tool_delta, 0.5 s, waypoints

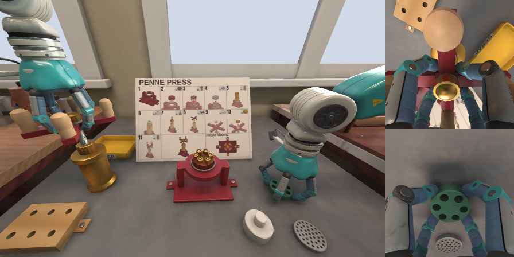R 227 292 220, 1 100 0, 72 -1 -70, 46, tips 0 -30 123, 30 0 123, 0 30 123, -29 0 123. L -257 126 254, 1 100 0, -97 1 22, 29, tips 0 19 122, 23 0 122, 0 -23 122, -19 0 122. Base. Head 0 28. Camera 307, 0 47 88, 100 0 0

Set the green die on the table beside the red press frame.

R500501460500500500483t500536476i451500461m500452463r546500464 L500500497500500500485t502473482i453495450m505547449r537492470
